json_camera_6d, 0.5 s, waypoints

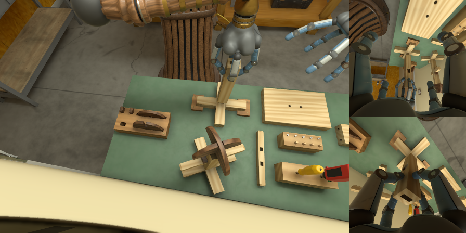R 209 -169 634, 9 54 84, 98 11 -17, 38, tips 0 -26 178, 29 0 178, 0 31 178, -28 1 178. L 507 -221 638, -50 44 75, 72 69 7, 195, tips 0 110 179, 110 0 179, 0 -110 179, -110 0 179. Base. Camera 802, -8 -41 -91
{"right": {"position": [0.209, -0.169, 0.634], "rotation": [0.184, -0.837, 0.516, 0.979, 0.110, -0.171], "gripper": 0.038, "thumb": [0.000, -0.026, 0.178], "index": [0.029, 0.000, 0.178], "middle": [0.000, 0.031, 0.178], "ring": [-0.028, 0.001, 0.178]}, "left": {"position": [0.507, -0.221, 0.638], "rotation": [0.480, -0.575, 0.663, 0.722, 0.688, 0.074], "gripper": 0.195, "thumb": [0.000, 0.110, 0.179], "index": [0.110, 0.000, 0.179], "middle": [0.000, -0.110, 0.179], "ring": [-0.110, 0.000, 0.179]}, "base": [0.000, 0.000, 0.000]}

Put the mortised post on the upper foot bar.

{"right": {"position": [0.208, -0.167, 0.640], "rotation": [0.184, -0.836, 0.516, 0.979, 0.109, -0.172], "gripper": 0.023, "thumb": [0.000, 0.002, 0.160], "index": [-0.011, 0.000, 0.151], "middle": [-0.001, -0.011, 0.151], "ring": [0.012, 0.000, 0.151]}, "left": {"position": [0.507, -0.221, 0.638], "rotation": [0.480, -0.575, 0.663, 0.722, 0.688, 0.073], "gripper": 0.195, "thumb": [0.000, 0.110, 0.179], "index": [0.110, 0.000, 0.179], "middle": [0.000, -0.110, 0.179], "ring": [-0.110, 0.000, 0.179]}, "base": [0.000, 0.000, 0.000]}
